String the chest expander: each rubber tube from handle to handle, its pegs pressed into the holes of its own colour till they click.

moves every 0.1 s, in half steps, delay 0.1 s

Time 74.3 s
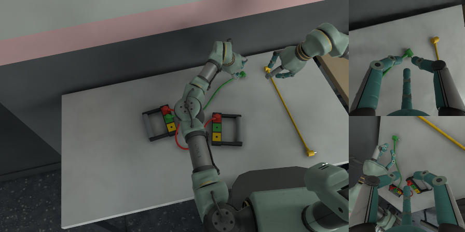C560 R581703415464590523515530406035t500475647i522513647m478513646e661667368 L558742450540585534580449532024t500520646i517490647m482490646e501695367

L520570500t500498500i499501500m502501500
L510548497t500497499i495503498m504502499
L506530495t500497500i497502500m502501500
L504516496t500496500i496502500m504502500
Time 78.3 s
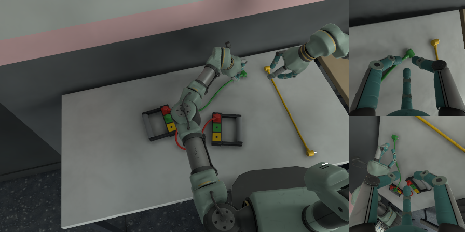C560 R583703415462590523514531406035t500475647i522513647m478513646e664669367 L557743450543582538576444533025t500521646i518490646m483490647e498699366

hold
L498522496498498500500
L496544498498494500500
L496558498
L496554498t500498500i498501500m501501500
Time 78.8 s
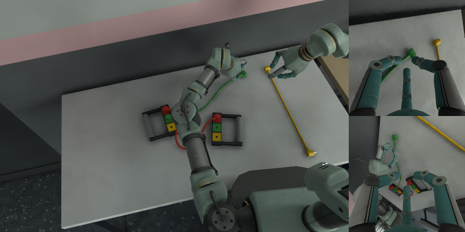C560 R583703415462590523514531406035t500475647i522513647m478513646e664669367 L557746450543582538576445534025t500521646i518490646m482490647e498700366

L498540496t500498499i496502498m504503498
L498528496t500498500i498501500m503502500
L500514496t500496500i497502500m504502500
Lt500497501i498501501
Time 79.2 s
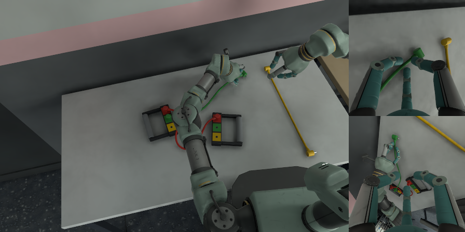C560 R583703415462590523514530406035t500475647i522513647m478513646e664669367 L556753451542582539575445536020t500519646i515491645m485492646e498704365

L500502496t500496501i497502501m503501501
Lt500496500i496502500m503501501
Lt500495500i496502500m503501501
Lt500495500i495503500m503501501
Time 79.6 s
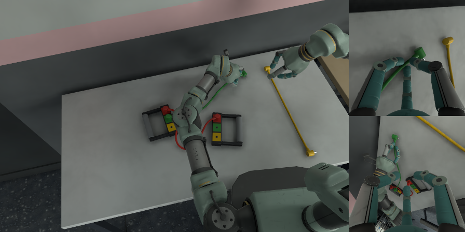C560 R583703415462590523514531406035t500475647i522513647m478513646e664669367 L556754451542582539575445536011t500514647i513493647m489495646e498705365

Lt500495500m504501501
Lt500495500i494502499m505501500
Lt500494500i493503499m506501500
Lt500494499i492503498m502499499
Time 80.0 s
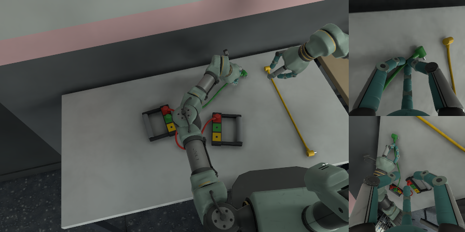C560 R583703415462590523514531406035t500475647i522513647m478513646e664669367 L556754451542582539575445536005t500510647i512495648m491497647e498705365

Lt500493499i496500498
Lt500495498i494502497m505500498
Lt500494497i490504495m510503496
Lt500491495i485507493m514506494
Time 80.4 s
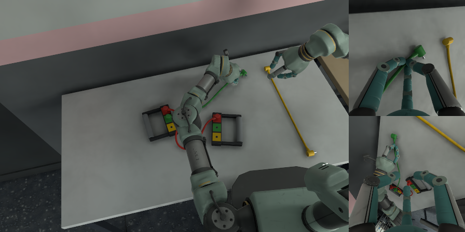C560 R583703415462590523514530406035t500475647i522513647m478513646e664669367 L556754451542582539575445536003t500506648i511495648m491497648e498705365

Lt500489494i483509491m516507492
hold
R498502498 L500496496
R496506498 L500490496
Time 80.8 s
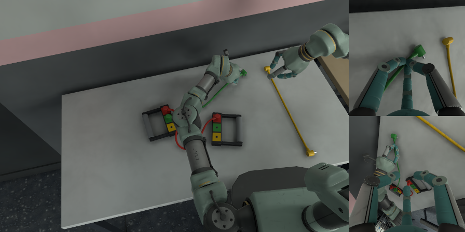C560 R583703415462590523514531406035t500475647i522513647m478513646e664669367 L556754451542582539575445536001t500506648i510495648m492497648e498705365

R494510499 L500472496500502500500m515507491
R492512497 L499452492500506498500
R490512497502500500500 L500428482502522498500t500490495i485507492m514506493
R490512497 L501410470504542496500t500493496i489505494m510504495
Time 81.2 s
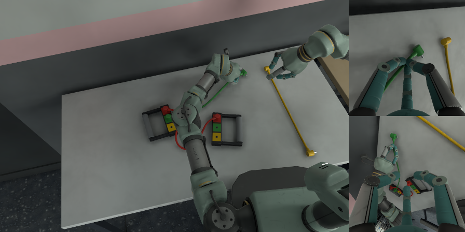C560 R582705415462590523514530406035t500475647i522513647m478513646e664670367 L556752451542582538576445535001t500506648i510495648m492497648e498704365

R490512499 L502404458507560493500t500494497i490504495m509503496
R492512501 L504408449509572491500
R492514501 L505416441513578487500
R492514501 L506424435515580485500t500493496i489505494m510504495
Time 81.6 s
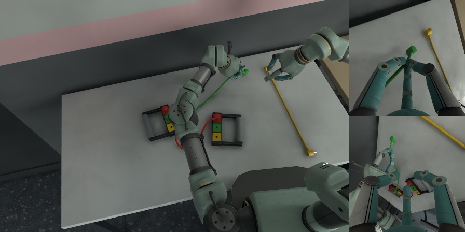C560 R581707415462589524514531406035t500475647i522513647m478513646e663671368 L557739445553580528580442513002t500507648i511495649m492497648e495697365

R492512501 L508430427518578480500t500492496i488506494m511504494
R492512499 L509436421520574478500t500491495i486506493m512505493
R494510499 L507448421518564480500i485507492m513506493
R494510499 L507462425515550483500t500490494i484507491m514506492
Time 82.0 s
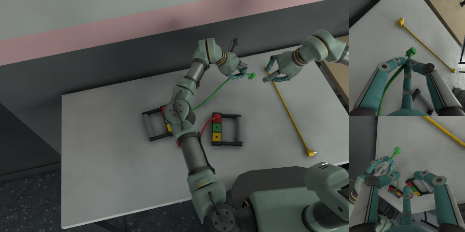C560 R580709416462589524514531406035t500475647i522513647m478513646e662672369 L559728435568573509573436476001t500506648i511495649m492497648e492694364

L505478445509532489500t500491495i486507492m513505493
Lt500493497i489505495m510503495
R498500498 Lt500494497i490504495
Lm509503496
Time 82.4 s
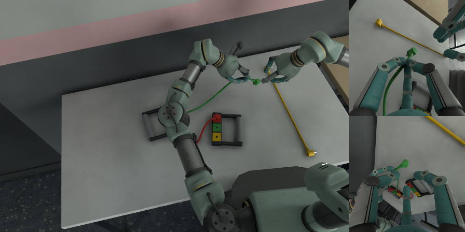C560 R579711416462589524514531406035t500475647i522513647m478513646e662673369 L560723426574568499561433457001t500506647i511495649m492498648e488695363

R500498498
hold
hold
hold
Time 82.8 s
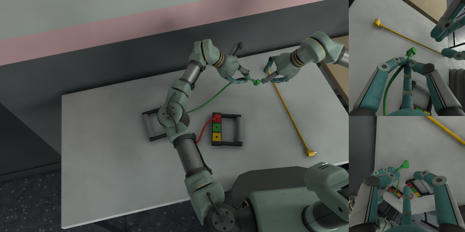C560 R579711416462589524514531406035t500475647i522513647m478513646e662673369 L560723425574567498560433456002t500506647i511495649m491497648e487695362

hold
R502496498
hold
L500496496
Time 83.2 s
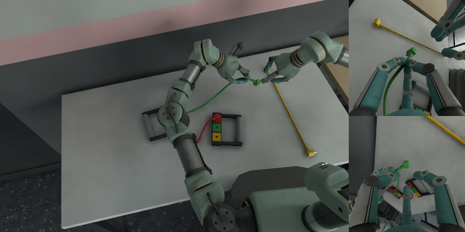C560 R579711416462589524514531406035t500475647i522513647m478513646e662673369 L560723425574567498560433456002t500506647i511495649m491497648e487695362

hold
hold
hold
hold
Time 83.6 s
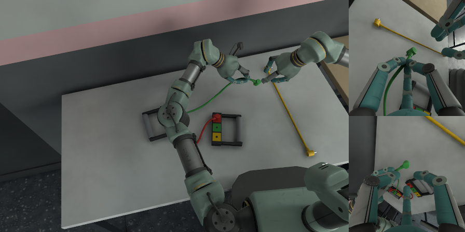C560 R579711416462589524514531406035t500475647i522513647m478513646e662673369 L560723425574567498560433456002t500506647i511495649m491497648e487695362

hold
R491526513502492498500
R484554525503482494500
R475576532503478492500
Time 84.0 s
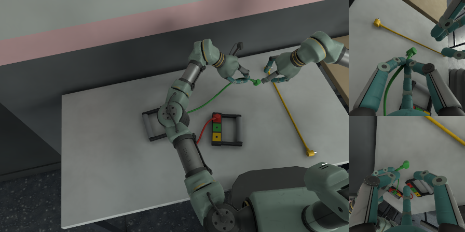C560 R579711416462589524515531406035t500475647i522513647m478513646e662673369 L560723425574567498560433456002t500506647i511495649m491497648e487695362

R473578531503482492500
R476566522
R481550514
R489532507502498500500
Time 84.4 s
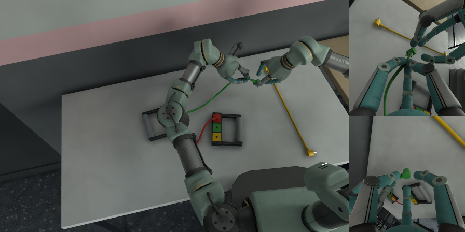C560 R575723421463591521526532409035t500475647i522513647m478513646e656679372 L560723425574567498560433456002t500506647i511495649m491497648e487695362

hold
hold
Rt500504500i496498500m503498500
Rt500512500i490494500m510494500
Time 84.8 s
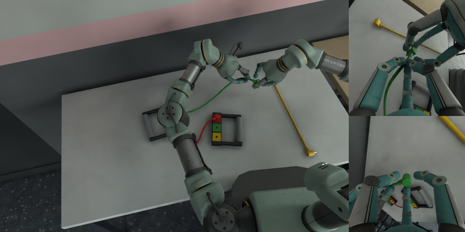C560 R573727423463591521526532409035t500475647i522513647m478513646e655682373 L560723425574567498560433456002t500506647i511495649m491497648e487695362

Rt500512500i490494500m510494500
Rt500503499i495497498m505498498
Rt500513493i483490489m518490489
Rt500522486i473484479m528484479
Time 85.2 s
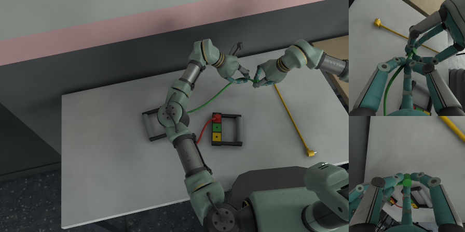C560 R573727423463591521526532409019t500483647i515509647m484509647e655682373 L560723425574567498560433456002t500506647i511495649m491497648e487695362

Rt500525485i470483477m530483477
Rm530482477
Rt500525485i470483477m531482476
Rt500525484i470483476m531482475
Rt500526483i469483475m532481474
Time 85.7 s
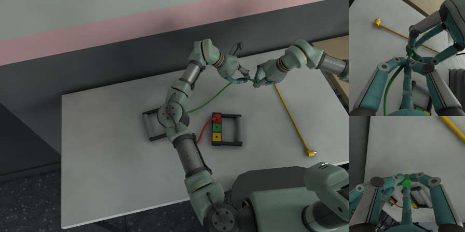C560 R573727423463591521526532409015t500485645i513507645m486508645e655682373 L560723425574567498560433456002t500506648i511495649m491497648e487695362

Rm533481473
Rt500527483i468482474
Rt500527482i467481472m534480471
Rt500528482m535479470 Lt500498498i493503496m506501497
Rt500528481i466481471m535479469 Lt500505499i499499497m500498498
Rt500529480i465480470m536479468 Lt500509499i502497498m495495498
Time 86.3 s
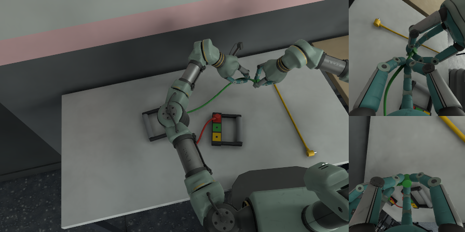C560 R573727423463591521526532409014t500485645i513507645m486508645e655682373 L560723425574567498560433456002t500507647i511495649m491497648e487695362

Ri465480469m536478467 Lt500509500i503497498m495494499
Rt500530479i464480468m537478466 Li503497499m495494499
Ri464480467m537478465 Li502499500m498498500
Rt500531478m538478464
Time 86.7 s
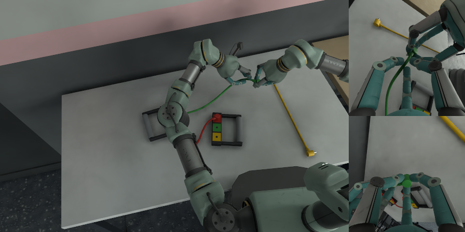C560 R573727423463591521526532409014t500485645i512507645m486508645e655682373 L560723425574567498560433456016t500516647i514492646m486492646e487695362

R493496495 L496494496t500505500i504498500m497498500
R464490483498504496500 L476478496m496498500
R429486468493510491500 L447458497
R393490445489526485500 L411438494
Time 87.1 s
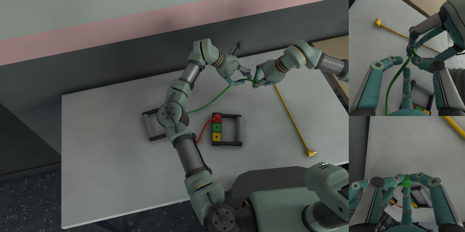C560 R571727422464591521526531409014t500486645i513508645m486508645e654681373 L558722425574567498560433456023t500520647i517490646m483490646e487695362

R369498423484542479500 L383424490
R361508404480544474500 L373426489
R364514390477536472500 L381432488
R375520381477510472500 L417454489
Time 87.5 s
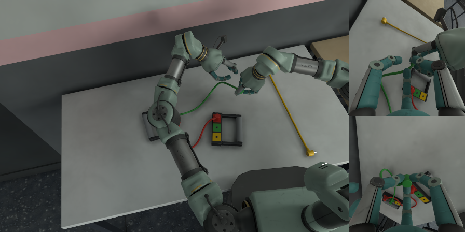C560 R552727411478596518511521403014t500486645i513508645m486508645e635676376 L541711425574567498560433456025t500521647i518490646m482490646e480688359

R385524378477486472500 L455472492
R401528382480472476500
R416530393484472479500
R436534411489480485500 L502496496500500500500
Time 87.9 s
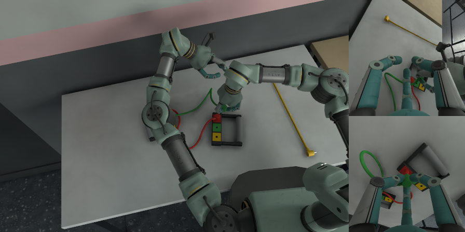C560 R535732392492600506517507402014t500486645i513508645m486508645e610673374 L533707424574567498560433456025t500521647i518490646m482490646e477684357

R454534430493488489500
R474526454
R488514475498498498500
Rm538476464
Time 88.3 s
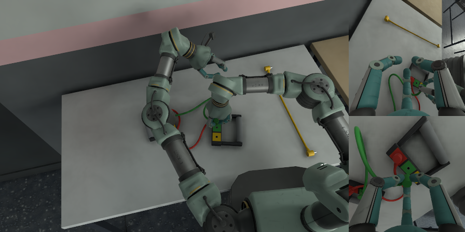C560 R527737382498600502524502403014t500486645i513508645m486508645e598674371 L532707424574567498560433456025t500521647i518490646m482490646e477683357

hold
hold
L504498496
hold
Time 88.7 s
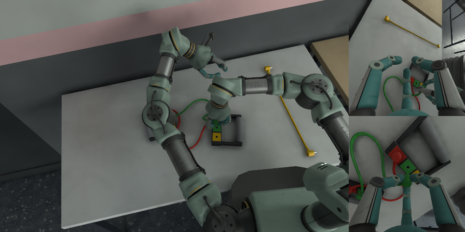C560 R527737381498600501524502403014t500486645i512508645m485508645e598675371 L533707424574567498560433456025t500521647i518490646m482490646e477683357

hold
L506498495
R504496500 L508498495
hold
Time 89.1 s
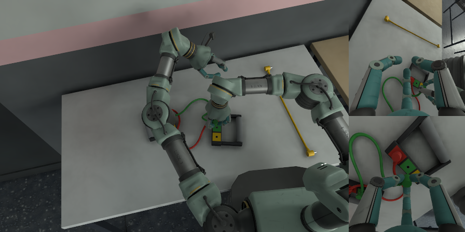C560 R527737381498600501524502403014t500486645i512508645m485508645e598675371 L533707424574567498560433456025t500521647i518490646m482490646e477684357

hold
hold
R504498498
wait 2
R510512503500498498500
R517524507
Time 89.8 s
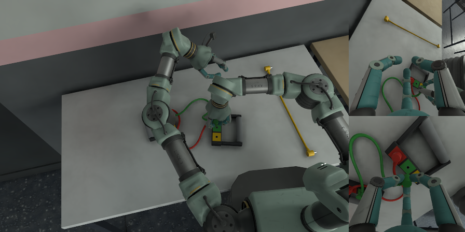C560 R527737382498600501524502403014t500486645i512508645m485508645e598675371 L533707424574567498560433456025t500521647i518490646m482490646e477684357

R519532508498498498500
R514532505
R510526501500498500500
R506518499
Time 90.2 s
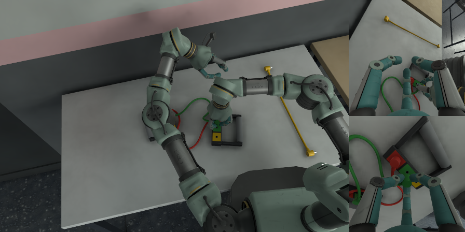C560 R529741383499600500525501403014t500486645i512508645m485508645e599678372 L533707424574567498560433456025t500521647i518490646m482490646e477684357

R502512498
R502512498
R502512496
R502516498
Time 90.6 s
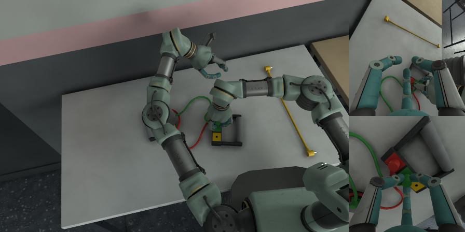C560 R529744383499600501526501403014t500486645i512508645m485508645e599679372 L533707424574567498560433456025t500521647i518490646m482490646e477684357

R504522498
R504528498
R504534498
R504536498
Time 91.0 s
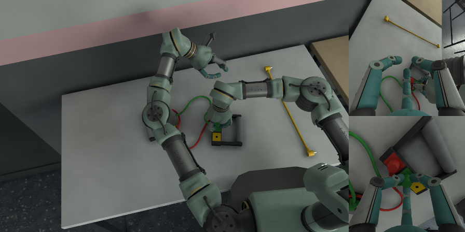C560 R529746383499600501526502403014t500486645i512508645m485508645e599681372 L533707424574567498560433456025t500521647i518490646m482490646e477684357

R504536498t500530479i464478466m538478465
R504532498498500498500
hold
hold
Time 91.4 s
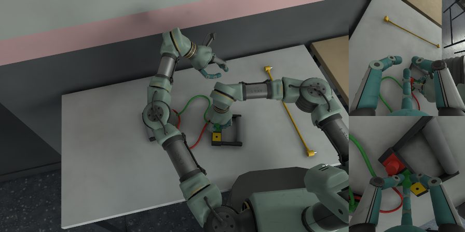C560 R529748383498600501526502403014t500486644i512508644m485508645e600682372 L533707423574567498560433456025t500521647i518490646m482490646e477684357

hold
R504512498t500516491i479487486m522487486 L489498487498498498500t500505500i504497500m496498500
R504500498500500500500t500499500i499500500m501500500 L473496472496498496500
R504498498t500499500i501501500m499500500 L456494458493494495500
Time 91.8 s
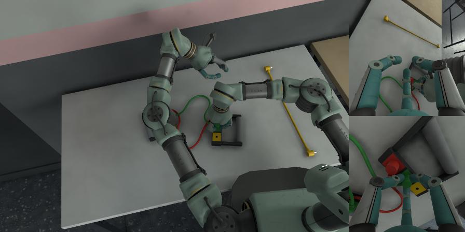C560 R529748383498600501526501403015t500485645i512508644m485508645e599682372 L533707423574567498560432457029t500523647i519489646m481489646e477684357

Rt500498500i502501500m499501500 L447492448491494493500
Rt500497500i502501500m498501500 L441490441489492491500
L438490435487490487500
R504492498i501501500 L436490431483488485500
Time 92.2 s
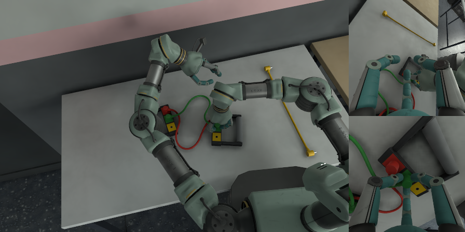C560 R529748383498600501526501403021t500482645i515510645m482510645e600682372 L524706416577564498558428462034t500526647i522487646m478488646e467686351

R506482497t500496502i503501502m498502501 L434492432481488486500
R522456494500502500500t500503499i495496498m507497497 L434492432480488484500
R545432488498508500500t500499501i502500501m501500501 L434492434478488484500
R583422483492520499500t500507498i491494496m510495496 L434492434478488484500
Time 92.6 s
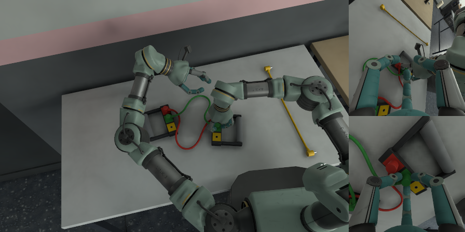C560 R531745383498600501525501403021t500481645i514509645m483510645e601680373 L514705406582557497554420473035t500526647i522487646m478488646e455690341

R618428473486532495500t500512495i486492492m515491492e606468517 L434490434476488484500
R646446471481544494500t500498502i504502502m498501502 L434490434476488482500
R660464466477554490500t500493503 L434492434476488482500
R666478465475562488500m490506505 L434492434476490482500
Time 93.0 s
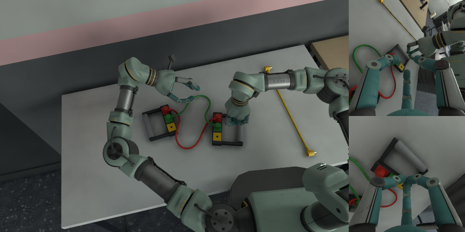C560 R548735379500600494509494401009t500485645i510505643m490506643e615674375 L503704396587549497548413487035t500526647i522487646m478488646e447693331

R668488465473568484500t500497501 L432492434476490484500
R668498465470570481500 L432492434478492484500
R670504465470572477500 L434492434479492486500
R668512465472570474500 L436492433481494486500
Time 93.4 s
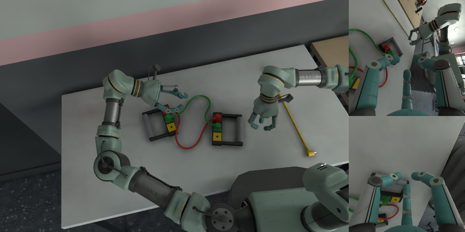C560 R573733374503598480473481406025t500480647i518510647m482510647e639676375 L492703386592540496540408500035t500526647i522487646m478488646e440695321

R667518463474566474500 L436492435481494488500
R664524465478560474500 L440490439483496487500
R658532466480552474500 L445492445485496489500
R638542470482542478500 L451492450487498491500
